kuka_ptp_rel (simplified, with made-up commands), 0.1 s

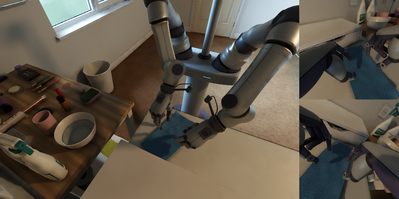R joints -21 52 114 -120 34 146, 574 14 787, 3 16 -99, 98 -22 -1, 19, tips 16 22 137, 25 80 138, 5 36 99, -11 30 88. L joints 1 50 86 46 22 -48, 594 114 786, -15 -50 -85, -97 22 4, 19, tips 16 -23 137, 25 -80 138, 5 -37 98, -11 -31 88. Camera 924 191 1358, -56 -40 -73, -54 84 -5

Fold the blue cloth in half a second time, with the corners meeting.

L: GRIP(19.4)
